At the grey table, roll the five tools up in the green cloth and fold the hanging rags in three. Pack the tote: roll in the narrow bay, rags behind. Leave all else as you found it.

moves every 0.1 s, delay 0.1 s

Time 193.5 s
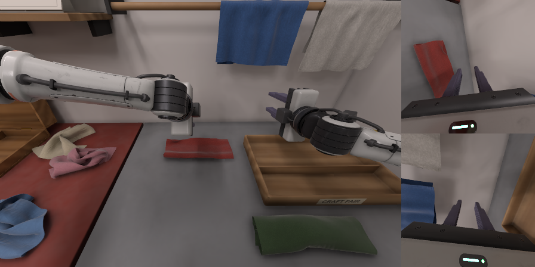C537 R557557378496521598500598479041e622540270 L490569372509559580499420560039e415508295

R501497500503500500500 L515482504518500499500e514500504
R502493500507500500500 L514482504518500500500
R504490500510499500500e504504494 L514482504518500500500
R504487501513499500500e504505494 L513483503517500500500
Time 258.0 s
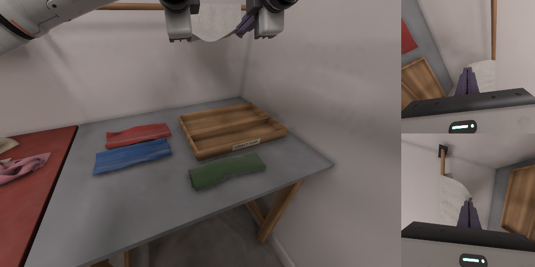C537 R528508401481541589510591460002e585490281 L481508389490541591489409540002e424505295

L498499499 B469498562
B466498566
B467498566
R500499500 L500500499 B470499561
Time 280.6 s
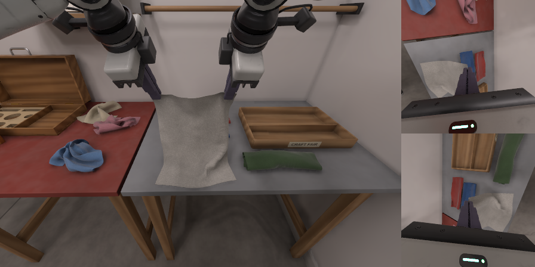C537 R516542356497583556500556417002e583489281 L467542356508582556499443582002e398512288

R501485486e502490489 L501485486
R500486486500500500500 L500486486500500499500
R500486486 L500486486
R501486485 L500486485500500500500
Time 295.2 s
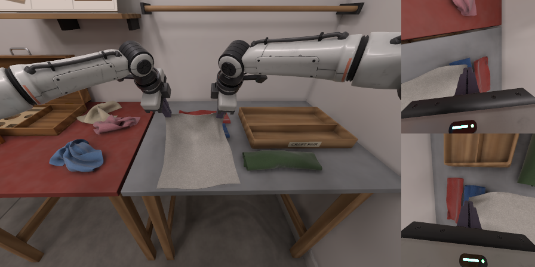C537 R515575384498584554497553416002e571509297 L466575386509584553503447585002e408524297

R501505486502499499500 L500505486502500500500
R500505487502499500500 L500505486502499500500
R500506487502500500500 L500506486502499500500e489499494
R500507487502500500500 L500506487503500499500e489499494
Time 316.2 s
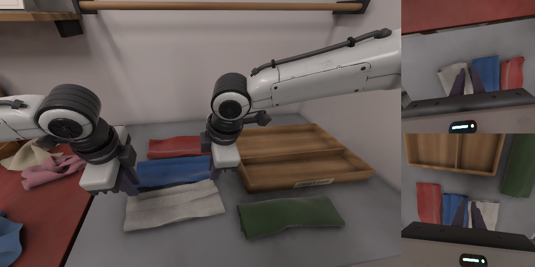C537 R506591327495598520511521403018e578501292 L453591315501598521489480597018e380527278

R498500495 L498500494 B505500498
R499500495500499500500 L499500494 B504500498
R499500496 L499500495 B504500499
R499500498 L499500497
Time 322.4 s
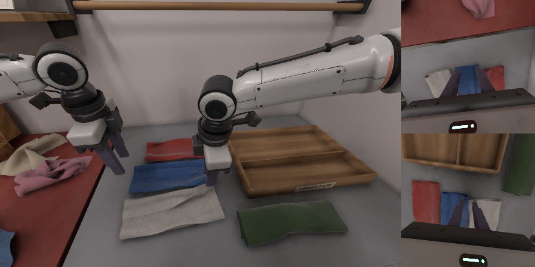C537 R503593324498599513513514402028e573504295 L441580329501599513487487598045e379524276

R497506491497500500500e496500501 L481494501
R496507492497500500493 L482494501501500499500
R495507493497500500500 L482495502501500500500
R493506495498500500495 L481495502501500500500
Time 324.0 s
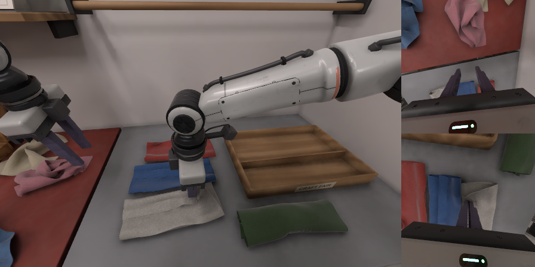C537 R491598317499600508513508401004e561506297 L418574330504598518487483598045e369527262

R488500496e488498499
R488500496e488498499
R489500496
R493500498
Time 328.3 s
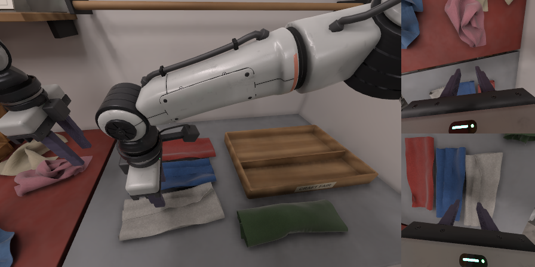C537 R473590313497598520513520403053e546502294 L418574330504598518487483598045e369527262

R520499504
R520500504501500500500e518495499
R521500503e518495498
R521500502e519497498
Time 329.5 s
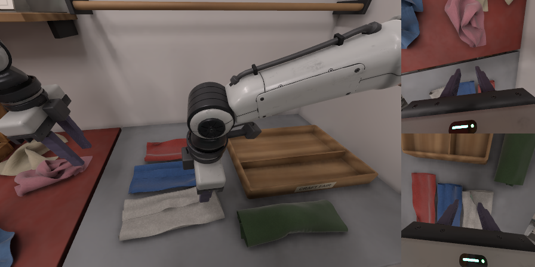C537 R499590317497597522513522403058e572499292 L418574330504598518487483598045e369527262

R509512502
R506511501
R503508501
R501504503
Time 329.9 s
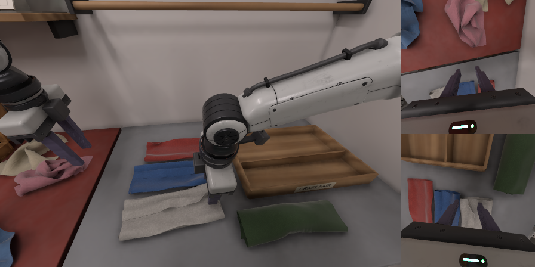C537 R504595318497598522513522403058e575501293 L418574330504598518487483598045e369527262

R500501505
R499500508
R498501509
R497501509e495500501
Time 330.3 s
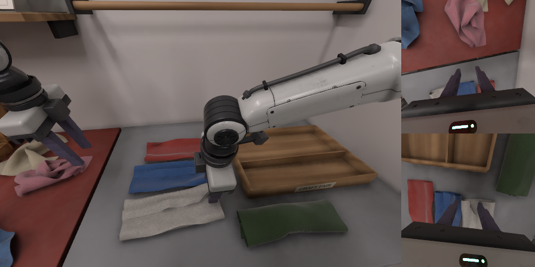C537 R504596320497598522513522403058e575503294 L418574330504598518487483598045e369527262

R497500509
R496499509
R494500508
R493500507
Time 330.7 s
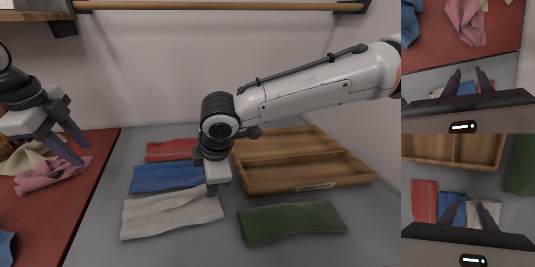C537 R503596324497598522513522403058e573503294 L418574330504598518487483598045e369527262

R492500506
hold
R498500501
hold
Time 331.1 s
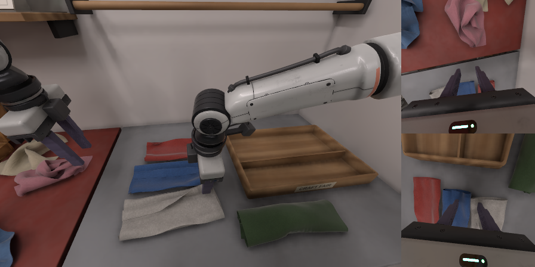C537 R500596326497598522513522403058e570504295 L418574330504598518487483598045e369527262

hold
R496500500
R492500499
R490500499
R490500499
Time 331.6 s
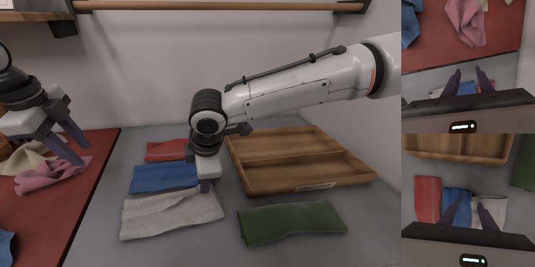C537 R498596326497598522513522403058e569504296 L418574330504598518487483598045e369527262

R490500498
R490500498
R490500498
R490500498
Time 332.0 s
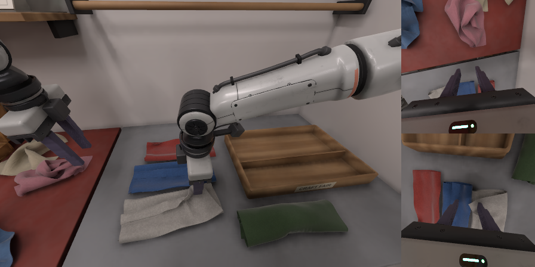C537 R494596326497598522513522403058e565505296 L418574330504598518487483598045e369527262

R490500499
R490500498e490498500
R490500498e490498500
R491500499e491500500
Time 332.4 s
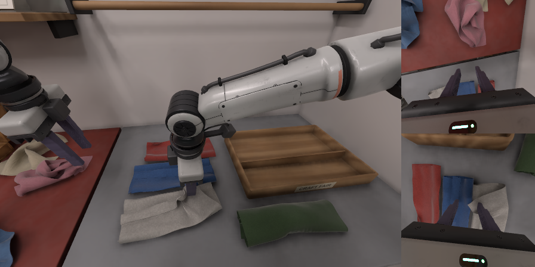C537 R489596325497598522513522403058e560505297 L418574330504598518487483598045e369527262

R490500498e491501500
R490500498e491501500
R490500498e491500500
R491500499
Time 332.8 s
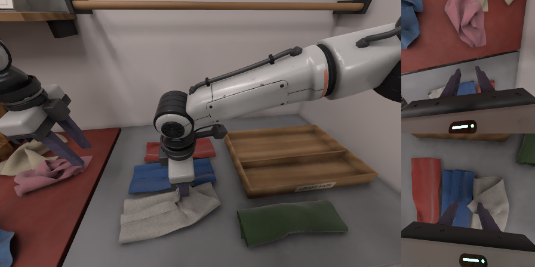C537 R485596324497598522513522403058e556505297 L418574330504598518487483598045e369527262

R490500498
R490500498
R490500498
R490500497
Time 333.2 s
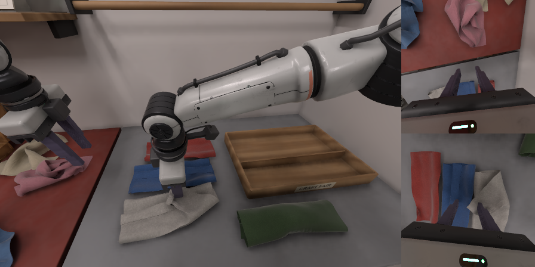C537 R481596323497598522513522403058e552505297 L418574330504598518487483598045e369527262

R490500498
R490500498
R490500497
R490500497
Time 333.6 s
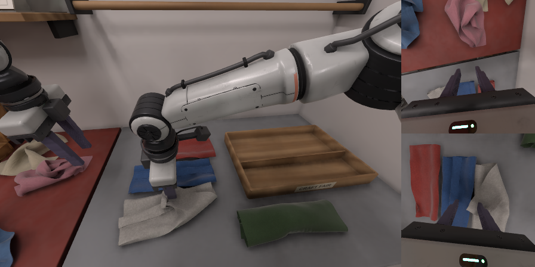C537 R476596322497598522513522403058e548506297 L418574330504598518487483598045e369527262

R491500497
R491500497
R490500498
R490500498
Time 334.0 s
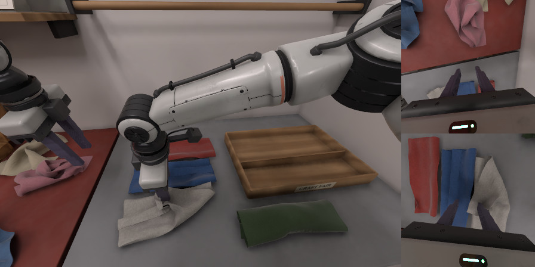C537 R472596321497598522513522403058e545507297 L418574330504598518487483598045e369527262

R490500497
R490500497
R490500498e491499497
R490500498
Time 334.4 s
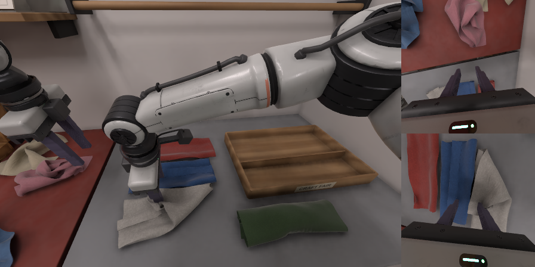C537 R468596320497598522513522403058e541508296 L418574330504598518487483598045e369527262

R491500498
R491500497
R491500498
R492500498
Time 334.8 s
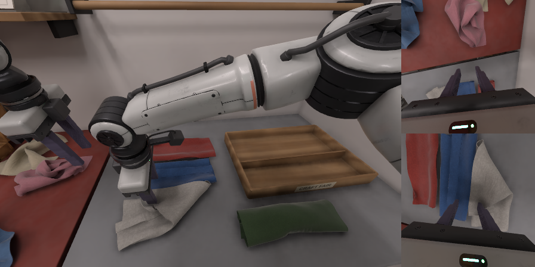C537 R463596319497598522513522403058e537508295 L418574330504598518487483598045e369527262

R494500498
R496500499
hold
hold
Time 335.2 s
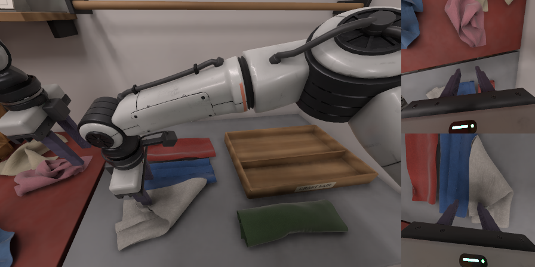C537 R461596318497598522513522403058e534509295 L418574330504598518487483598045e369527262

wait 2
R502500500
R504501500
R506501501
R508500501
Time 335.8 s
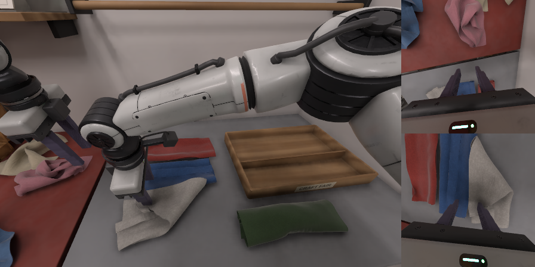C537 R461596318497597522513522403058e535509295 L418574330504598518487483598045e369527262

R508500501
R508500500
R508500501
R508500501
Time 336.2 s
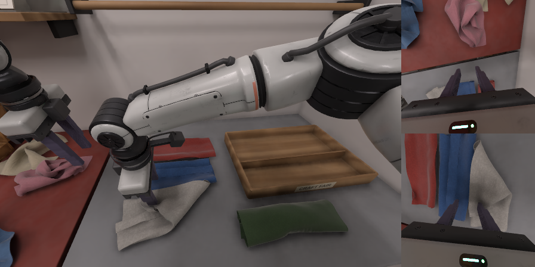C537 R465596318497597522513522403058e538508295 L418574330504598518487483598045e369527262

R508500501e506495500
R508500501
R508500500
R508500501
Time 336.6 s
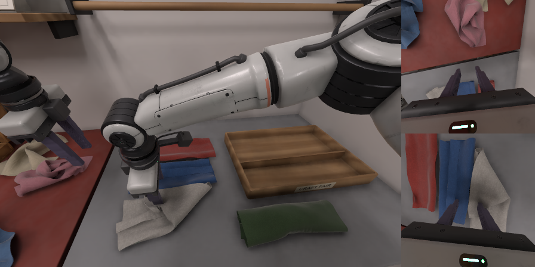C537 R468597319497597522513522403058e541507296 L418574331504598518487483598045e369527262

R508500501
R508500501
R508500501
R508500501
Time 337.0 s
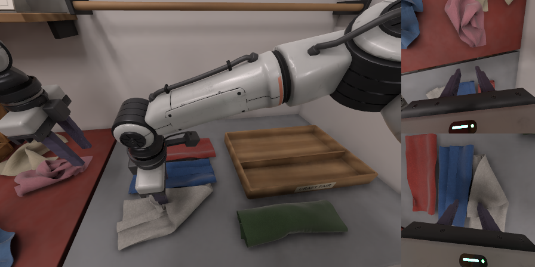C537 R472597319497597522513522403058e545506296 L418574330504598518487483598045e369527262

R507500501
R506500500
R505500500
R504500500
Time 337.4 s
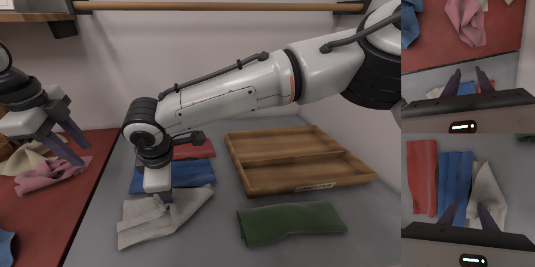C537 R475597319497597522513522403058e547506297 L418574330504598518487483598045e369527262

hold
hold
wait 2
R502500500
R504500501
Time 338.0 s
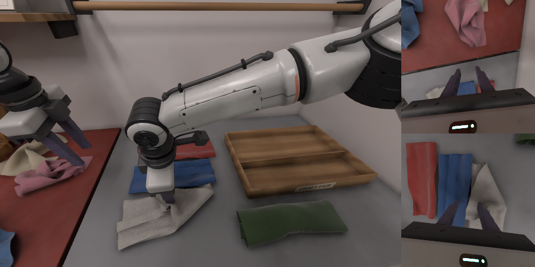C537 R476597319497597522513522403058e548506297 L418574330504598518487483598045e369527262

R507500501
R508500500
R508500501
R508500501
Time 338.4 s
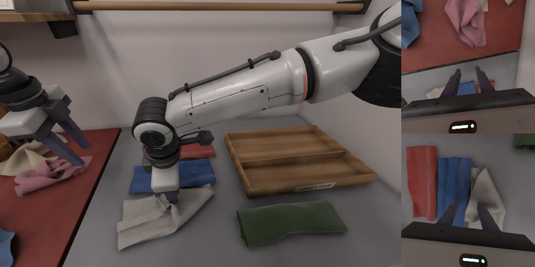C537 R479597319497597522513522403058e551506297 L418574330504598518487483598045e369527262

R509500500e507495498
R509500500
R508500501
R508500501
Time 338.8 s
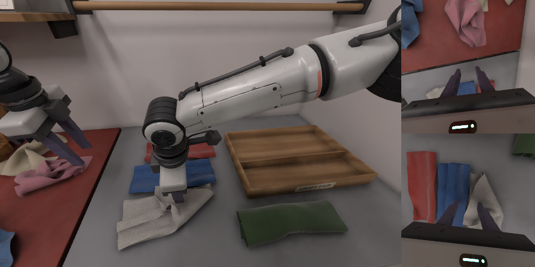C537 R482597320497597522513522403058e554504296 L418574330504598518487483598045e369527262

R509500501
R509500500
R509500500
R508500501
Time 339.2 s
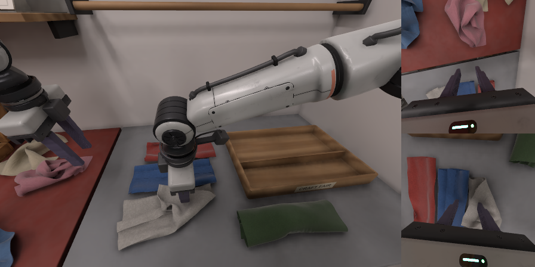C537 R486597320497597522513522403058e558504296 L418574330504598518487483598045e369527262

R508500501
R508500500
R508500500
R507500501
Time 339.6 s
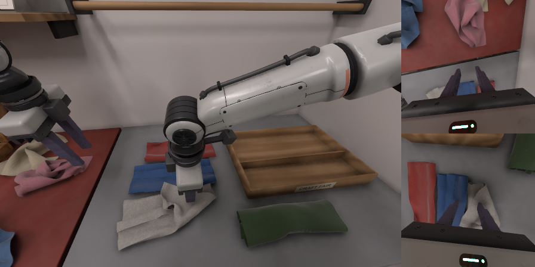C537 R490597320497597522513522403058e561504296 L418574330504598518487483598045e369527262

R505500501
R503500500
R502500500
hold
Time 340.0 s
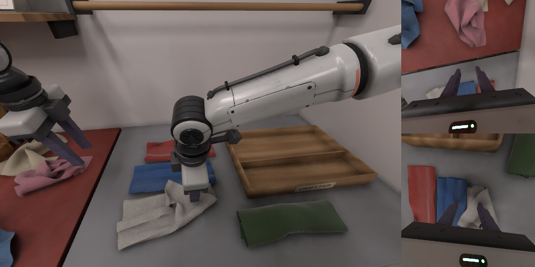C537 R492597320497598522513522403058e564504296 L418574330504598518487483598045e369527262

hold
hold
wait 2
R499496500500498500500
R499492499499496499497
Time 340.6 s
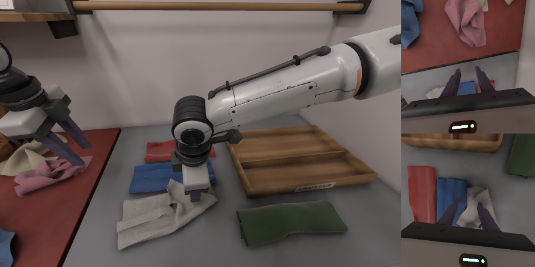C537 R492597320497598522513522403058e564504296 L418574330504598518487483598045e369527262

R499488500497493498500
R498486500496489497496
R496488499496486497500e497498499
R495491499497484497500
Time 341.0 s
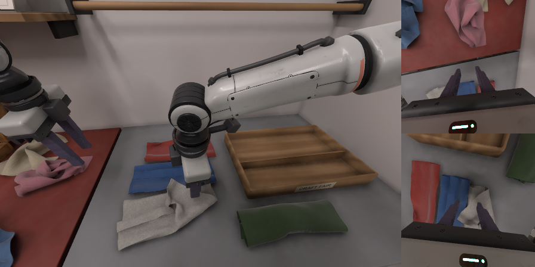C537 R491591320497598517527517405054e564503296 L418574330504598518487483598045e369527262

R494493500498483497500
R493495500498482497500
R493497500498482497500
R493497501498483497496
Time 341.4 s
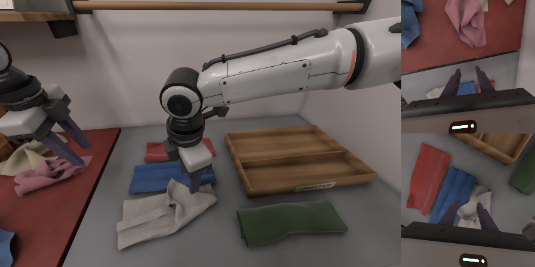C537 R489588320498599513552512415054e561505297 L418574330504598518487483598045e369527262

R493497501498483498500
R492498500498482498495
R492499500498482498500e491504502
R492500501497483498500e491504502
